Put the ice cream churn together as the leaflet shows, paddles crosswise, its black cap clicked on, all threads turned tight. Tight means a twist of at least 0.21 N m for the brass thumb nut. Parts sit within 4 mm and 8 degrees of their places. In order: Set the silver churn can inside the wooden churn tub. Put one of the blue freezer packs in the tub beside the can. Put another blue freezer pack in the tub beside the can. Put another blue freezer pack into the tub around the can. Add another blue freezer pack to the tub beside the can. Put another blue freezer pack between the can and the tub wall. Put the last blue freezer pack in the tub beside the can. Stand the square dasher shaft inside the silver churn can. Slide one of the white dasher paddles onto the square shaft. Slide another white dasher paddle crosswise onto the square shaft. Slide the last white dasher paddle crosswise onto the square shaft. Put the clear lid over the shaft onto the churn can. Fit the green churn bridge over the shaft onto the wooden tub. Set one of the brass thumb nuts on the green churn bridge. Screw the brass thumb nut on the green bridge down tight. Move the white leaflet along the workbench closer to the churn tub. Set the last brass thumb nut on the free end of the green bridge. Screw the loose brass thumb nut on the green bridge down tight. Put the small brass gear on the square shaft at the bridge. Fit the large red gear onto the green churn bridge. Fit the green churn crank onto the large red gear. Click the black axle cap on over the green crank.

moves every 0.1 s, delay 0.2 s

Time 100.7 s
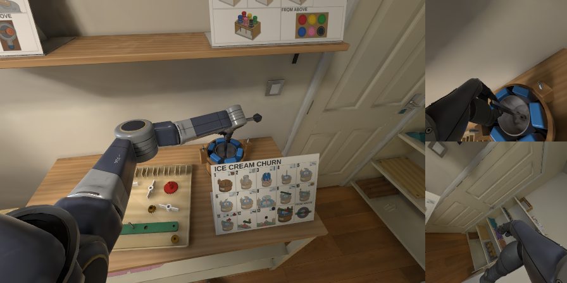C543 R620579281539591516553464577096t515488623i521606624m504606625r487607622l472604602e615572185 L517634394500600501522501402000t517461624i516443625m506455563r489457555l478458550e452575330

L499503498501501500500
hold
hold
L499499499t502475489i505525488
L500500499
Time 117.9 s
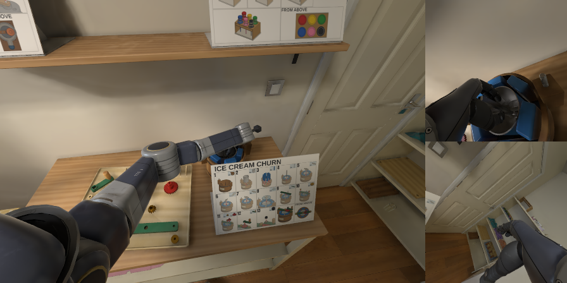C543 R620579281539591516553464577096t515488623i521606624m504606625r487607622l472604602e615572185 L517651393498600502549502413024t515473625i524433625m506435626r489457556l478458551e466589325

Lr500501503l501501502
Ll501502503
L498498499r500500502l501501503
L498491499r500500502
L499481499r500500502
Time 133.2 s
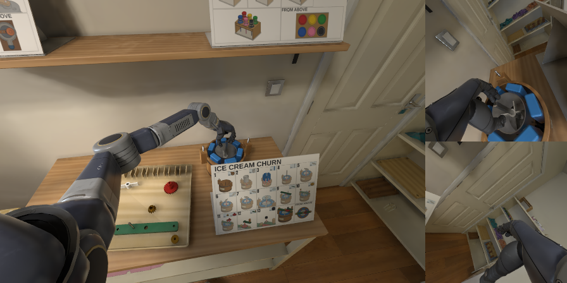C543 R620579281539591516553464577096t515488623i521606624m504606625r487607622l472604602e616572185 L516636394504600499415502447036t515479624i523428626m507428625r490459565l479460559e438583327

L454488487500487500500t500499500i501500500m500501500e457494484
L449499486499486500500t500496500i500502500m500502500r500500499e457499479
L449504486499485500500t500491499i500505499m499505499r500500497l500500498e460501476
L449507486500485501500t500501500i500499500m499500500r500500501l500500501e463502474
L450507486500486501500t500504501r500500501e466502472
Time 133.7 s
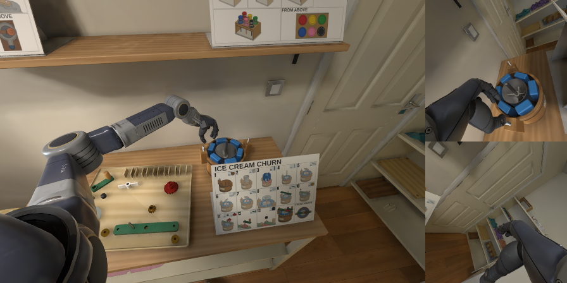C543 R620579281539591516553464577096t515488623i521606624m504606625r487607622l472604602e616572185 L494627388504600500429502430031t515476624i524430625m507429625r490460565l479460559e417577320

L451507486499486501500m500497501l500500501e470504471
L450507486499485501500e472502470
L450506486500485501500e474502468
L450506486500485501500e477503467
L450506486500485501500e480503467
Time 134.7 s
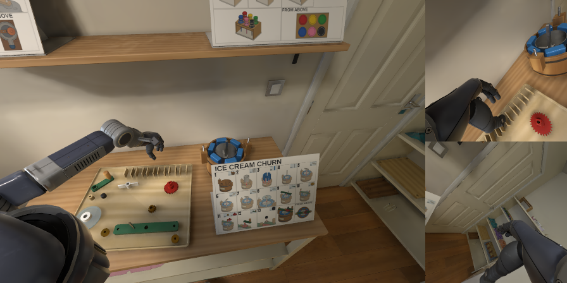C543 R620579281539591516553464577096t515488623i521606624m504606625r487607622l472604602e616572186 L438635373502600501479501402034t515478625i524429625m506429625r490460566l478460559e387580285

L451506486499485501500e493501472
L450508486499486501500e495500474
L452514486500486501500e498505476
L458522488500487500500e501510480
L469534491500491500500e504516487
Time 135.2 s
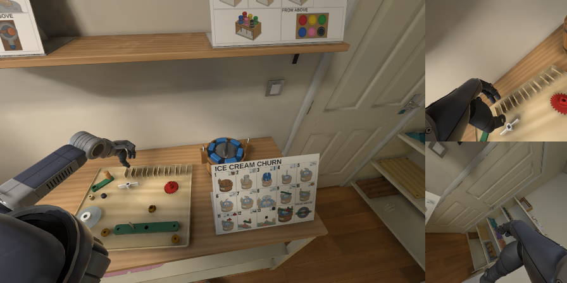C543 R620579281539591516553464577096t515488623i521606624m504606625r487607622l472604602e616572186 L410639366500600500507500400034t515478625i524429625m506429625r490460566l478460559e383582268

L481544494500495501500
L492546497
L498543499500499500500
L501533499e508515503
L501521499
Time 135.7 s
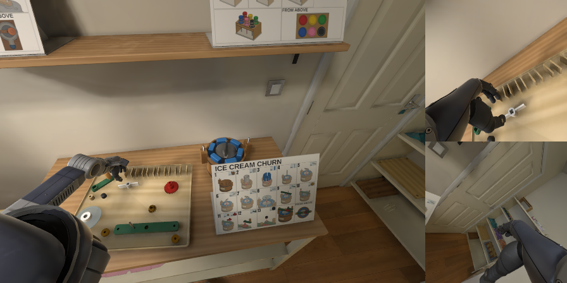C543 R620579281539591516553464577096t515488623i521606624m504606625r487607622l472604602e616572186 L398661363500600500519500402034t515478625i524429625m506429625r490460566l478460559e386592262

L500510499
hold
hold
hold
hold
hold
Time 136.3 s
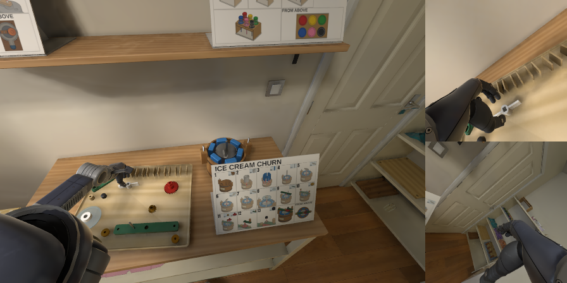C543 R620579281539591516553464577096t515488623i521606624m504606625r487607622l472604602e616572186 L399669363500600500520500402034t515478625i524429625m506429625r490460566l478460559e388597263

hold
L501499499
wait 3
L500505499
L500512500
L501516500
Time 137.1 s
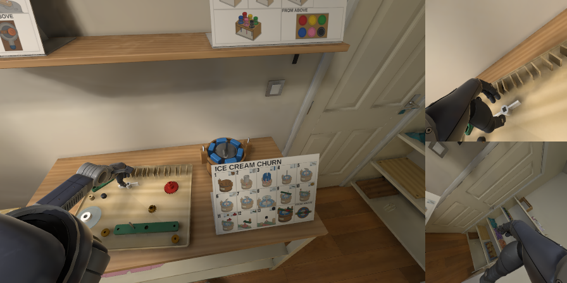C543 R620579281539591516553464577096t515488623i521606624m504606625r487607622l472604602e616572186 L399670363500600500520500402034t515478625i524429625m506429625r490460566l478460559e388597263

L501516499
L500514499
L500512499t500494500i500504500m500504500
L500507499t500493500m500505500
Li500505500m500505500
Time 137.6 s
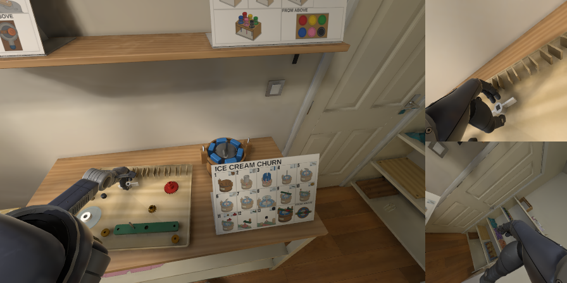C543 R620579281539591516553464577096t515488623i521606624m504606625r487607622l472604602e616572186 L399678363500600500520500402034t515478625i524429625m506429625r490460566l478460559e391601264

Lt500494500i500505500m500505500
Li500505500m500505500
Lt500495500i500505500m500505500
Lt500497499i500501500m500501499
Lt500491497i499502499m500503498r500500499l501500499
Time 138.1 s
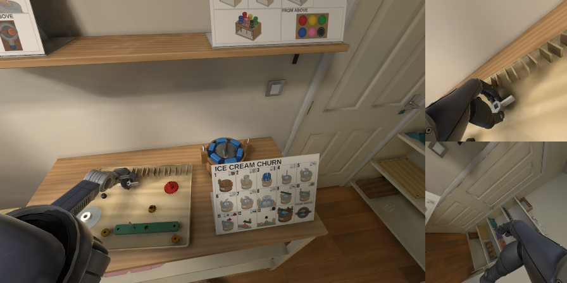C543 R620579281539591516553464577096t515488623i521606624m504606625r487607622l472604602e616572186 L399679363500600500520500402019t515470625i524436626m506436626r490460566l478460559e391602264

Lt501486495i499505498m500505497r500500497l501500497
Lt501485495i499507498m500507497
Lm500508497r500500497l501500497
Lt501487496r500500497
Ll500500498
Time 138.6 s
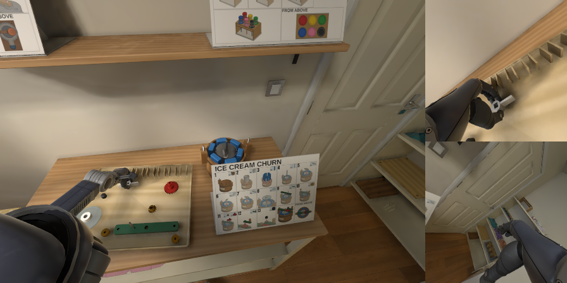C543 R620579281539591516553464577096t515488623i521606624m504606625r487607622l472604602e616572186 L399679363500600500520500402016t515468624i524436625m506436625r490460563l479460557e391602264

L500498499r500500497l500500498
L500492499
L502484499r500499497l500499498e495492499
L514477501e496494500
L528474502500500501500e499499502
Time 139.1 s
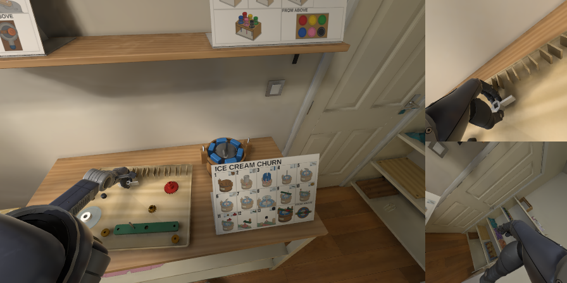C543 R620579281539591516553464577096t515488623i521606624m504606625r487607622l472604602e616572186 L399677363500600500520500402016t515468624i524436625m506436625r490460559l479460554e391602264

L539475503r500499499l500499499e502503507
L544476504
L546479505500499500500
L547480505r500499499l500499499
L547480504e509504524
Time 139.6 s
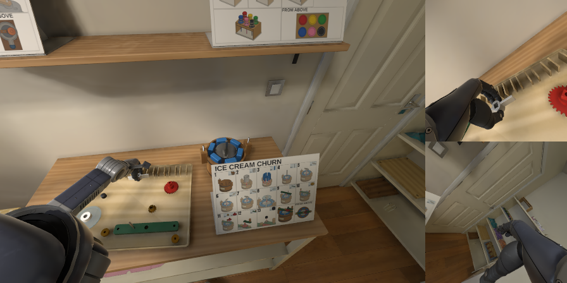C543 R620579281539591516553464577096t515488623i521606624m504606625r487607622l472604602e616572186 L417664365499600500520500402016t515468624i524436625m506436625r490459557l478459552e391601267

L546480504e509501528
L546480505500499499500r499499499e512501531
L547480504e515501533
L547480504e517499535
L547480505e520497537
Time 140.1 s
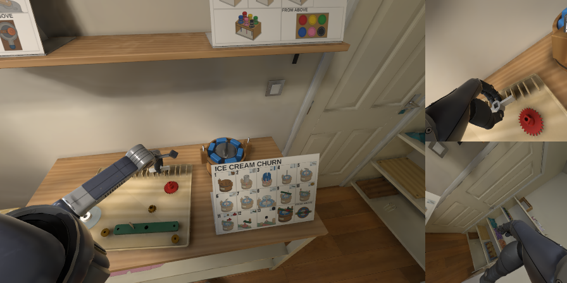C543 R620579281539591516553464577096t515488623i521606624m504606625r487607622l472604602e616572186 L444653368500600500522500402016t515468624i524436625m506436625r490458556l478458551e397604280

L547480505500499500500e523496538
L546480504e526494538
L546480504e529492537
L546479505e532490536
L546480507e535488534
